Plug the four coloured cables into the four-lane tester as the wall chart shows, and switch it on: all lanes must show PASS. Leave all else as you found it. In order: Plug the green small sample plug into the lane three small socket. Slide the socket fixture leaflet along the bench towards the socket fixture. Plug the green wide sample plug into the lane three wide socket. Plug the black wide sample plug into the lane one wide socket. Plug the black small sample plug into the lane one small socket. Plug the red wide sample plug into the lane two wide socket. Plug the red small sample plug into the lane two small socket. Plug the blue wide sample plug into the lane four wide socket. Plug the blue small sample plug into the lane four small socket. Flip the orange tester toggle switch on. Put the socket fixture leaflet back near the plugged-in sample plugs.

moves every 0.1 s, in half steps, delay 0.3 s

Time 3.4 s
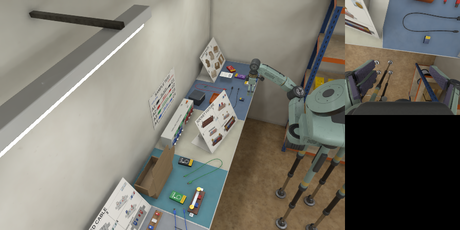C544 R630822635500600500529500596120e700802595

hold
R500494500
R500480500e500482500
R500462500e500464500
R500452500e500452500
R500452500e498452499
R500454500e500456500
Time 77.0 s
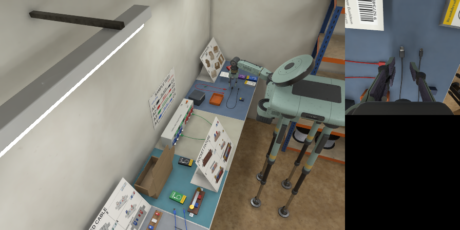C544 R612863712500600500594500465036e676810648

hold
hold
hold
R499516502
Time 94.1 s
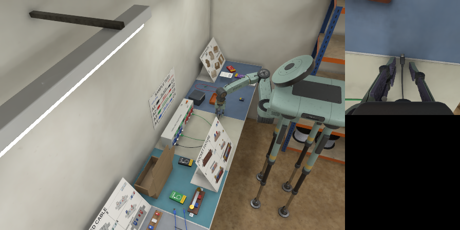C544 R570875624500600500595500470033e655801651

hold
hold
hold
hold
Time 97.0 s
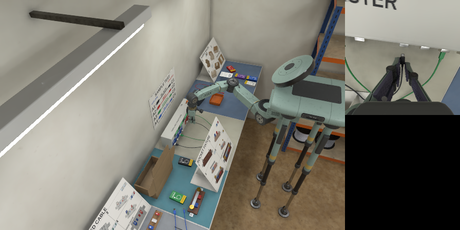C544 R511864599500600500528500596010e593808639

hold
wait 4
R491500505499500497500
R483498508e485494489
R484500506
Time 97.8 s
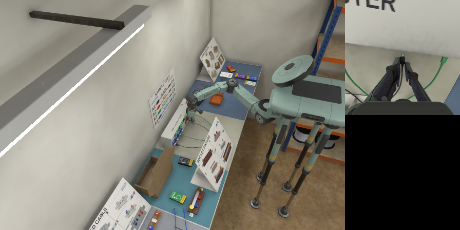C544 R511865600500600500528500596010e592810639

R492500503
R497498503
R499500506
R501500509
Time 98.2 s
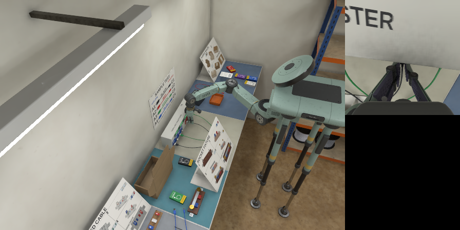C544 R508865601501600499528500596010e590809638

R501498509502502501500
R499498506503508499500
R496498505503516499500
R493500501502520501500
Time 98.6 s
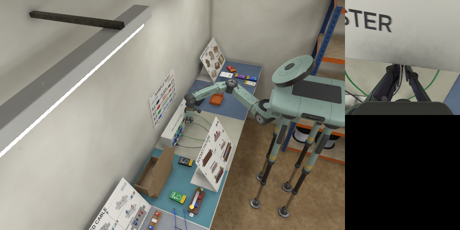C544 R508865601501600499528501596010e590809638

R491500501501520503500
hold
R494500504
R494500504502502501500
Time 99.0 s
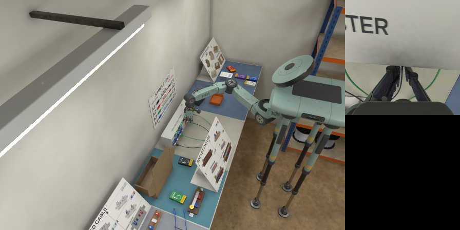C544 R508865601502600499535500594010e590809637

hold
hold
R491500507
R486500507
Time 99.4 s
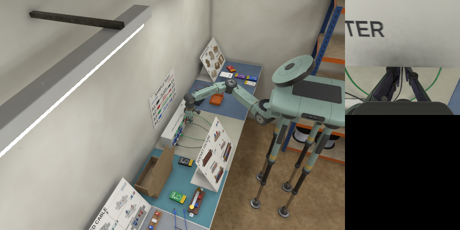C544 R508865600502600499540500592010e589809637

R483500508
R481500509
R483500510
R486500507
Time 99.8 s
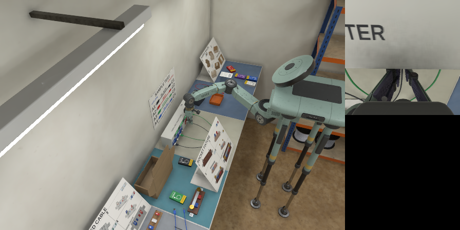C544 R507865601503600499540500592010e588809636

R494500504
R503500499502502505521
R504500500e514494508
R505500498499500502500e507490503
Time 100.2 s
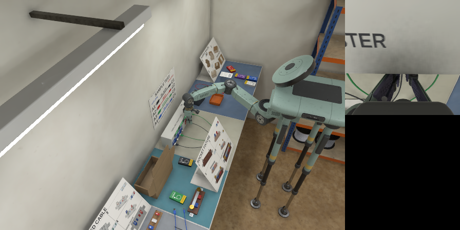C544 R506865601504600499540499592010e587810636

Re504496502
R500500500
hold
hold
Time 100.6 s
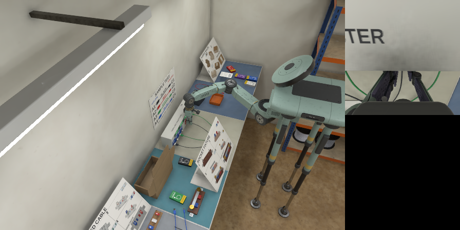C544 R507865601501600500541500591026e589809637

hold
R502492501
R503482503500504500503
R510464513500514500500
R519452528500528500504
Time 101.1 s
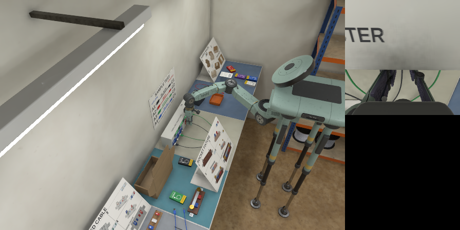C544 R507865601501600499540500591031e589809637

R534450547500542500500e543470521
R547456563500556500500e560466528
R558470577500564500500e571474532
R564484584500568500500e584480533
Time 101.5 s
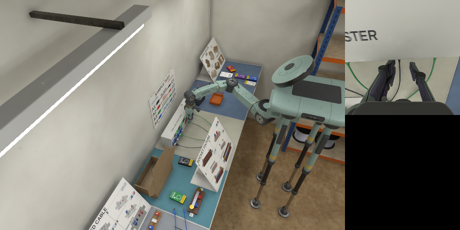C544 R509859603501600499549500587036e592806638

R568496590500568500500
R571498593501570498500
R569500593501570498500e580490521
R569500593501572498500e582486516
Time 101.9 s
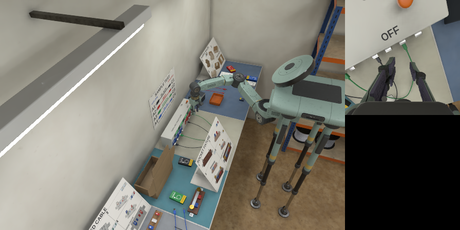C544 R520852619500600499582501558036e606800644

R569500593500570500500e578488511
R571500593500570500500e575492508
R570500591500568500500e570492504
R569500593501570498500e563492501
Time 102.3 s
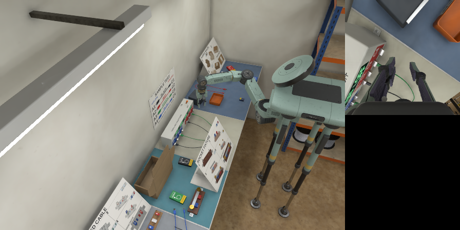C544 R534852638500600499599500510036e624798649

R569500593501570498500e557492498
R569500593500570500500e554492497
R571500593500570500500e550494495
R569500593501568498500e542494494
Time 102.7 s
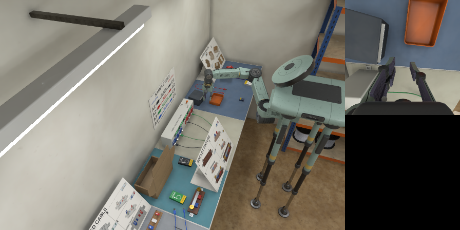C544 R549852657499600499592500461036e639797651

R569500593501570498500e535496495
R569500593501570498500e530498495
R569504593500570500500e526500496
R570508591501570498500e519502497
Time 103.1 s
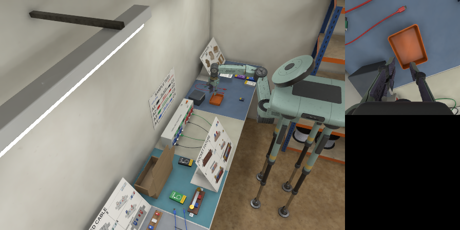C544 R563852677499600499561500421036e650795650

R567520587503570499500e512510503
R562532583503568499500e509516504
R554544573502564501500e506522507
R543544557500554500500
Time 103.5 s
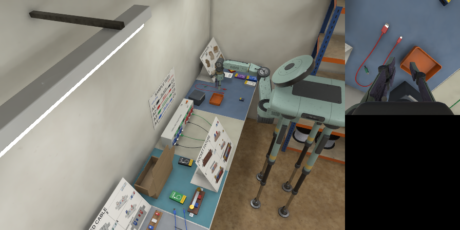C544 R578853696500600499515499401036e655795649

R529536539501538498500
R518524525503524499500
R508512512
R502504505502504501500
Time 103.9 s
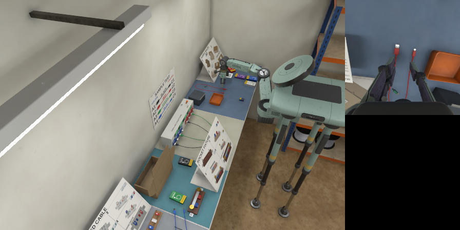C544 R589860711499600499470499405036e656800651

R499500502500500500500
R498500499
hold
hold
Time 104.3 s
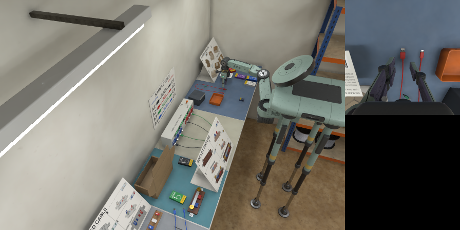C544 R592864715500600500459500409036e656802651

hold
R500514500
R501530498500498500500
R501546498500496500500
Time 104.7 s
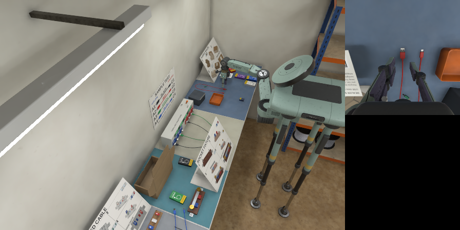C544 R591864715500600500459500409036e656802651

R501548498e505520504
R501540498500498500500e501512503
R501524498
R500508500
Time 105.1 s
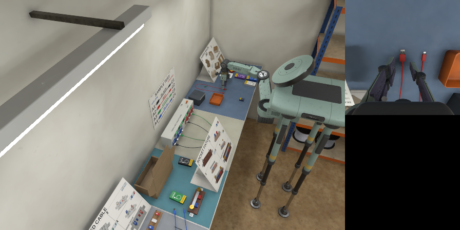C544 R592870715500600500461500408036e656805652

hold
hold
R500500500500500500464
hold
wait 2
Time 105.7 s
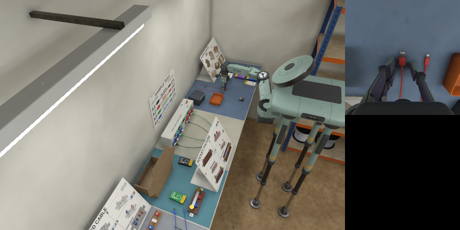C544 R592875714500600500461500408036e657807652

hold
hold
hold
hold
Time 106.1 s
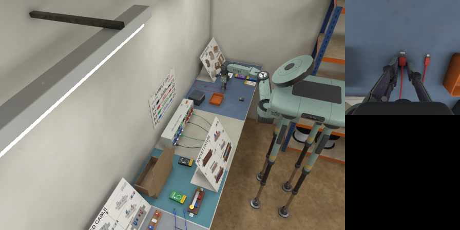C544 R592875714500600500461500408016e657807652

hold
hold
R499492502
R497482503
R491466505
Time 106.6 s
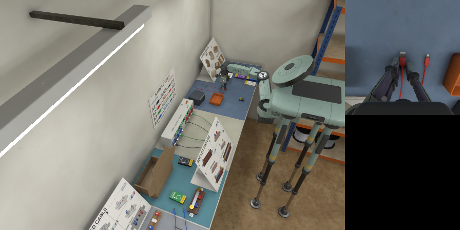C544 R592875714500600500461500408015e657807652

R483452508
R477436514
R472424519
R467408521e436466497
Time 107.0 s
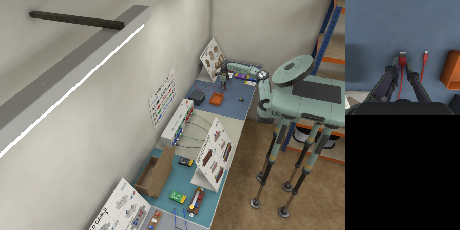C544 R590870715500600500461500408015e656805652

R463400521500498500500e425464492
R461394520501496498500e409468489
R462398518503494499500e408472482
R465396516512492503500
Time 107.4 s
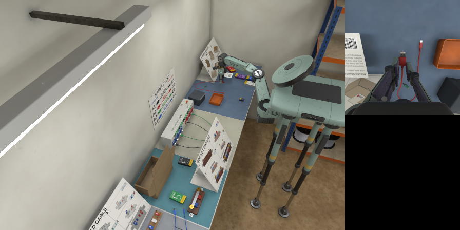C544 R584853719500600500461499408015e646801652

R467390512523490508500
R475388509534484512500
R478390506540476513500
R482390501544466510500e572458483
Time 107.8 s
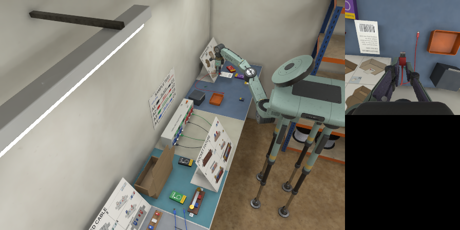C544 R577831722498600504466504406015e629794649

R486388496547458507500e574478490
R492388492549452502500e571498498
R497386488553446494500e559514505
R502386486555442484500e549524508
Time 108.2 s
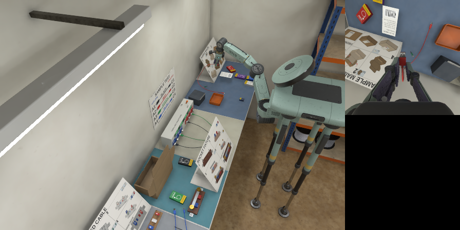C544 R572808723487594531483529406015e638783645

R508388482558442477500e543524507
R518394479558446471500e543518501
R523396477561448465500e545516497
R533400475560452461500e546506494
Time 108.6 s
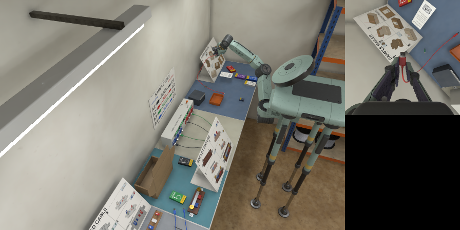C544 R572784720475578557521562424015e651784645

R539402471561456454500e552498485
R544408469561462448500e548498485
R547410466562466442500e548498484
R552418464558472440500e545502487
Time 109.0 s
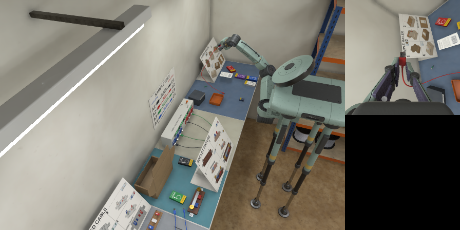C544 R577762715467556576559575470015e660787645

R559424460555478437500e547498481
R565438456548484433500e545502480
R569450451542488431500
R568470447533492434500e550500474
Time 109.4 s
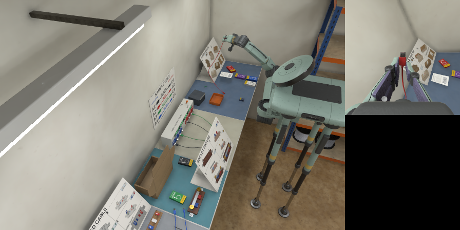C544 R588743707467533588587546516015e670786641

R564486442525494437500e544504478
R546510439511492444500
R528530434502490449500
R504546434491488459500e513498490
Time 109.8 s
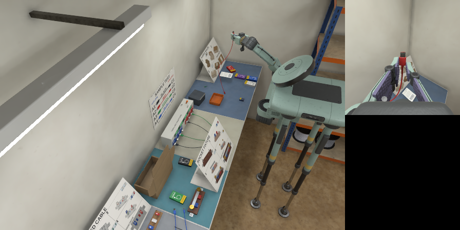C544 R602734696472521594595495530015e681786636

R484558435484486467500
R463570434478482475500
R449578430474480480500
R444578433470478485500e473500517
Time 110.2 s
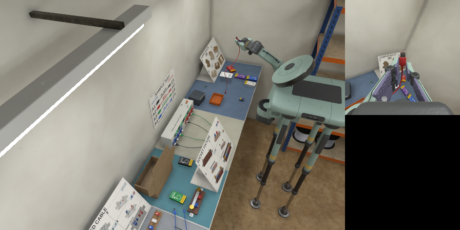C544 R607740683473529592585463537015e688786632

R442580432469478487500e479492508
R443580430469478487500e479492508
R443578430471480487500e480490507
R441578429468480488500e474492511
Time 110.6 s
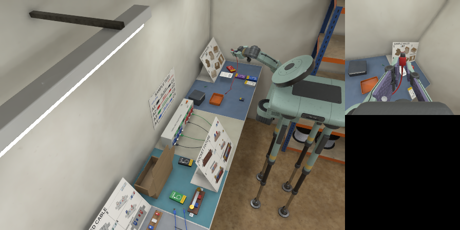C544 R597756669465548580573460555015e684787635

R441578429468482488500e464498517
R445574431470482489500e457504523
R444574433471482487500e452506525
R443576430471482487500e448506526
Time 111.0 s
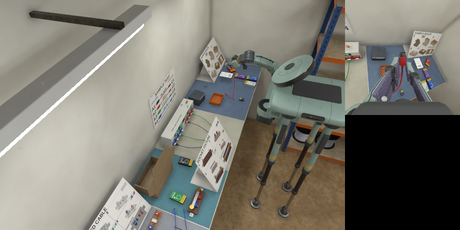C544 R585772654460566563561467572015e680785636

R445574431473484486500e444506524
R446574429474484485500e440504522
R445572431475484483500e435502520
R443572430475486483500e429502518
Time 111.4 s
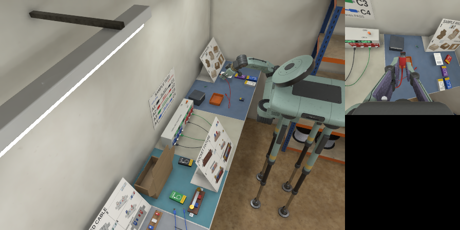C544 R574788639461581543549478585015e670786641

R443570430475488483500e425502514
R443566430477490482500e417504512
R441564429479492482500e403514513
R437564428482494481500
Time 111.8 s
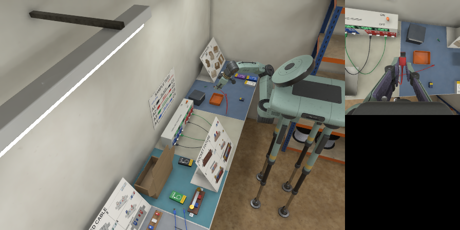C544 R562803625468592525538488592015e657786645

R437562428484496482500
R437558428486498481500
R436558427486498481500e395502481
R435558429489500480500e396502473
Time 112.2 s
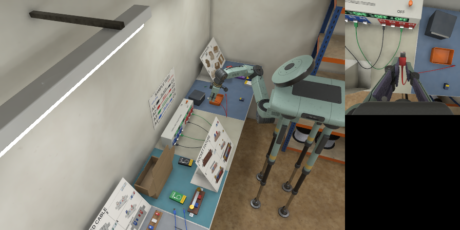C544 R550817610481598510532496595015e637788647

R435558429493500482500e394508468
R436558427497500488500e402514465
R434558426498500495500e411518464
R433556428e419518461
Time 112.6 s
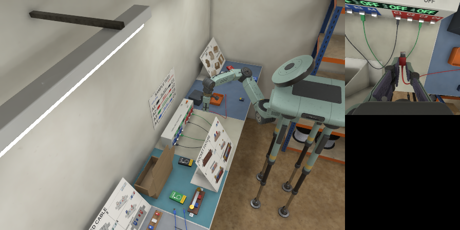C544 R536829595496600501531500595015e615788643

R430552429e422520458
R428550428e423522452
R424548428e423524445
R425546431e428526443
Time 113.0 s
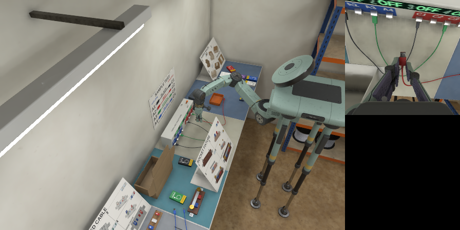C544 R523841579501600500531499595015e595791635

R426544434e434528441
R431544442e442526443
R438542452e451526446
R446540464
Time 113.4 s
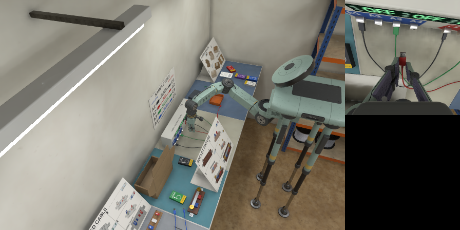C544 R508851564501600500531499595015e578796623

R457538477
R469530491
R481524498
R488518502
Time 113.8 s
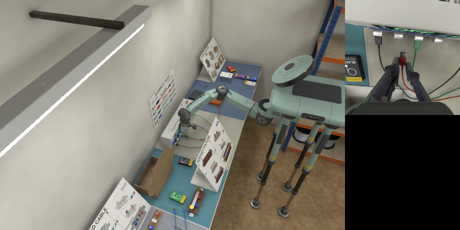C544 R496860554501600500531499595015e567802611

R493512501
R496506500499500502500
hold
hold
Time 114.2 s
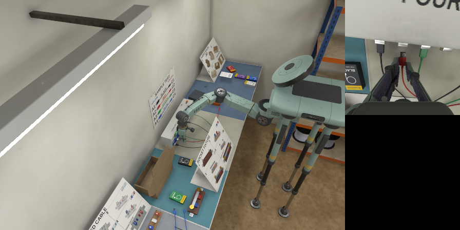C544 R492865554500600500531500595015e564806608

hold
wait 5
R491500505
R483500508503500499500
R486500507
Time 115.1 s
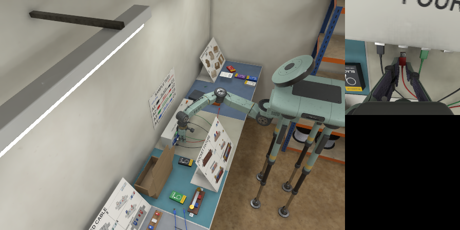C544 R491866554500600500531500595015e564806608

R491500505
R496500505500504500500
R494500504501508503500
R490500502501514503500
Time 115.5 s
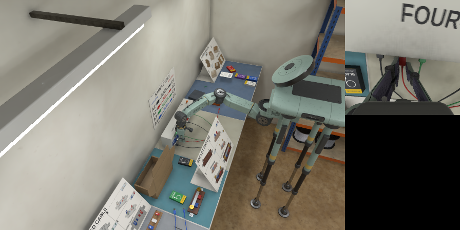C544 R489866555500600501531499595015e563807606

R488500502501516503500e497492492
R488500502501512503500
hold
hold
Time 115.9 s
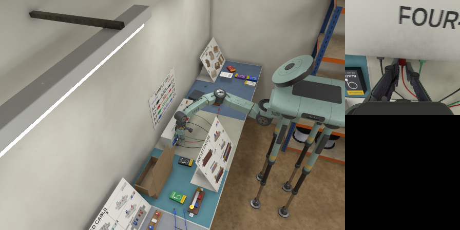C544 R489866555501600501535499594015e563807606

hold
R499500502501496503500
R504500500501490503500
R507500499499484502500
R506498501500482500500
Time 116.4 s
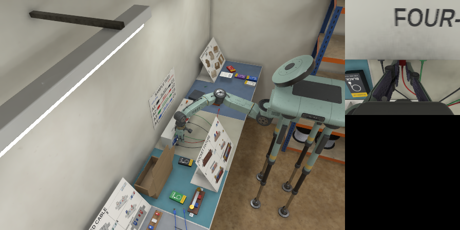C544 R489866554501600501540499591015e562806605

R501500503500486500500
R497500503
R494500504
R494500504
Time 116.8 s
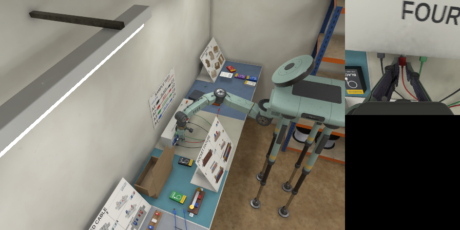C544 R490865554500600501531499595015e563806606

R496500505500504500500
R494500504500508500500
R492500503502514501500
R488500502502516501500
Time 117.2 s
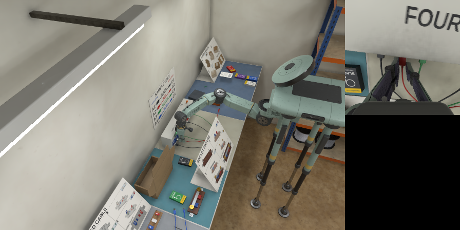C544 R489865555500600501529499596015e563807606

R488500502501512503500
hold
hold
R498502504493498506500
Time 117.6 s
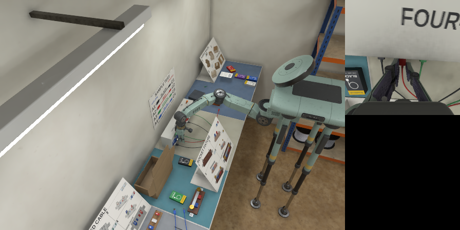C544 R489865554501600501536499593015e562807605

R506502502488496508500e520498535
R509502504491488507500
R507498503497484503500
R501498503500488500500
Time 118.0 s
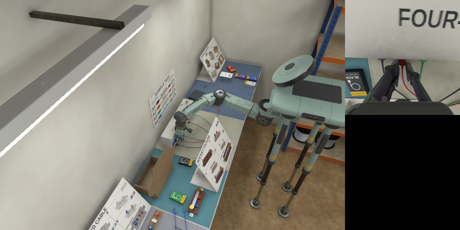C544 R489865554500600499538501593015e563807606

R496502505
R494502504
R494500504
R497500503500504500500
